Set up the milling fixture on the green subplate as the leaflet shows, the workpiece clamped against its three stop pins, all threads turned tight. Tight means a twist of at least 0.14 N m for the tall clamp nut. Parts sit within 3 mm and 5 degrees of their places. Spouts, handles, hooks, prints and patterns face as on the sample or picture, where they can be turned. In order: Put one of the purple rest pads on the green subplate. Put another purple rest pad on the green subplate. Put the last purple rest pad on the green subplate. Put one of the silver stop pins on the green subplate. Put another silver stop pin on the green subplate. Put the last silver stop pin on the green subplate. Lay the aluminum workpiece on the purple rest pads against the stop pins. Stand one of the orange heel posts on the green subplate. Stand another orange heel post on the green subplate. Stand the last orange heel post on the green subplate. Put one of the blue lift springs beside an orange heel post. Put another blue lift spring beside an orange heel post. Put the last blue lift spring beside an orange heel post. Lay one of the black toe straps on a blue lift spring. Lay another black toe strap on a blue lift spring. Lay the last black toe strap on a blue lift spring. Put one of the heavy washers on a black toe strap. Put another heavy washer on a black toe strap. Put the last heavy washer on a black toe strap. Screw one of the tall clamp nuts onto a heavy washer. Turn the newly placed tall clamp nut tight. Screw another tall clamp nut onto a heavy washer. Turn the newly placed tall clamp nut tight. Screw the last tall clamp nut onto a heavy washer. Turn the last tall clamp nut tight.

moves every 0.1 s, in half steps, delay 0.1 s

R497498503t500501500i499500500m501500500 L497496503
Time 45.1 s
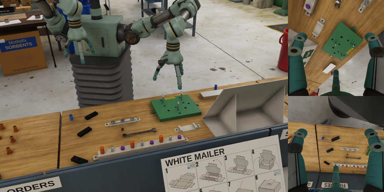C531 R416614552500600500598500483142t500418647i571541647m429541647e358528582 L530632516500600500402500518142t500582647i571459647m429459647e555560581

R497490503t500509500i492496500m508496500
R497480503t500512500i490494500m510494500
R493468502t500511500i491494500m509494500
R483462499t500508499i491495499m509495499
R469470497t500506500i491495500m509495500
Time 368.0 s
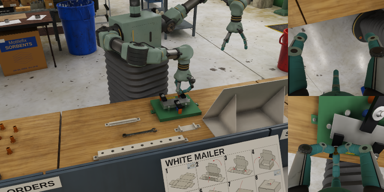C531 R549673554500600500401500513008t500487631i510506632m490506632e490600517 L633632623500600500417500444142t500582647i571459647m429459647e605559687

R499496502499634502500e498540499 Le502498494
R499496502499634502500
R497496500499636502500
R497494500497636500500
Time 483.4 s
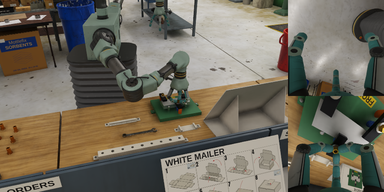C531 R542672528500600500596500527014t500484632i512507633m488508633e484629490 L527632739500600500499500400142t500582647i571459647m429459647e459559753

hold
Rm498500500
hold
R497498500500484500500
R497498500500454500500
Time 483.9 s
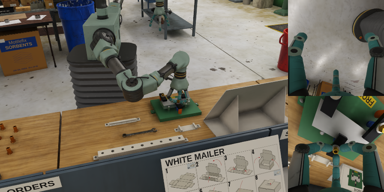C531 R542672528500600500596500527021t500482632i516509633m484510632e484629490 L527632739500600500499500400142t500582647i571459647m429459647e459559753

R497498500500420500500
R497498500501392498500
R498498499501376498500
R497498500503368500500
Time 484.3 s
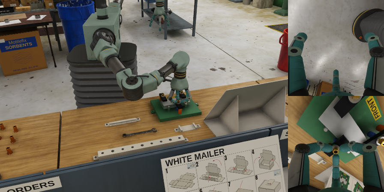C531 R541672528500600500580500560021t500482632i516509633m484509632e484627489 L527632739500600500499500400142t500582647i571459647m429459647e459559753

R498498499500366500500
R497498500500366500500
R500498500500366500500
R497498500500366500500
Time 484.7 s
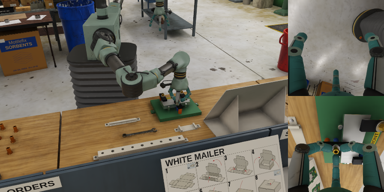C531 R541672528500600500516500599021t500482632i516509633m484509632e484622488 L527632739500600500499500400142t500582647i571459647m429459647e459559753

R497498500500366500500
R497498500500366500500
R497498500502366501500
R498498499503366500500
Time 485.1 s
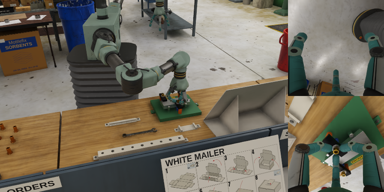C531 R541672528500600499442500581021t500482632i516509633m484509632e484618487 L527632739500600500499500400142t500582647i571459647m429459647e459559753

R498498499503366500500
R497498500501366498500
R497496500500364500500
R497496500500364500500
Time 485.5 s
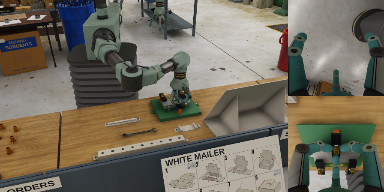C531 R541672528500600500404500527021t500482632i516509633m484509632e484615487 L527632739500600500499500400142t500582647i571459647m429459647e459559753

R498496499500366500500
R498498499501366498500
R497498497501366498500
R497498497500364500500
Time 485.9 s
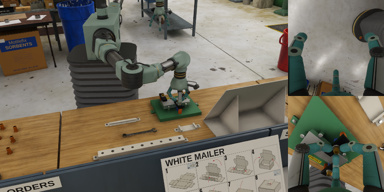C531 R541672528500600500418500443021t500482632i516509633m484509632e484612486 L527632739500600500499500400142t500582647i571459647m429459647e459559753

R497498500502366501500
R500498500500366500500
R500498500502366501500
R498498499500364500500
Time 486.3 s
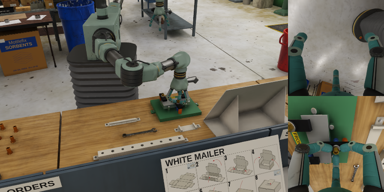C531 R541672528500600500482500402021t500482632i516509633m484509632e485609486 L527632739500600500499500400142t500582647i571459647m429459647e459559753

R498498499500372500500
R497498500501384498500
R497498500501414498500
R497498500500448500500
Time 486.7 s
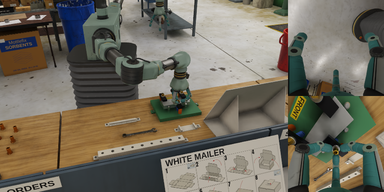C531 R541673528500600500554500416021t500482632i516509633m484509632e485607486 L527632739500600500499500400142t500582647i571459647m429459647e459559753

hold
hold
hold
hold
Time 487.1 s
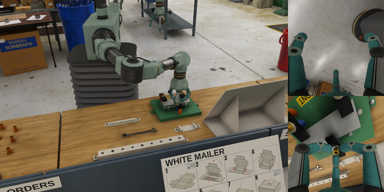C531 R541673528500600500572500430021t500482632i516509633m484509632e485606486 L527632739500600500499500400142t500582647i571459647m429459647e459559753

R498498499t500505501i496497500m504498501
hold
Rt500505500i495497500m504498500
Rt500505500i495498500m505497500
Rt500500499i495498500m505497500
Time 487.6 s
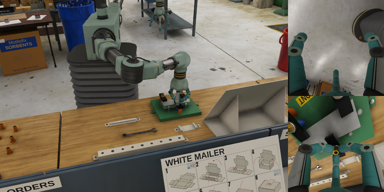C531 R541673528500600500572500430013t500486633i513507633m487508633e485606486 L527632739500600500499500400142t500582647i571459647m429459647e459559753

Rt500500499i499500499m501499499
Rt500503497i496498496m504498496
R498498499t500506496i493496494m507496494
Rt500508495i491495493m509495493
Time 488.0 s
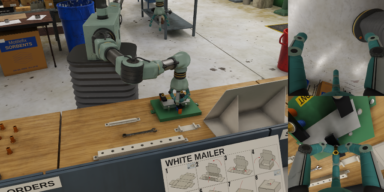C531 R541673528500600500572500430010t500487632i511506632m489506633e485606486 L527632739500600500499500400142t500582647i571459647m429459647e459559753

Rt500507496i492495494
hold
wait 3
R498496499500516500500
R498496499500546500500
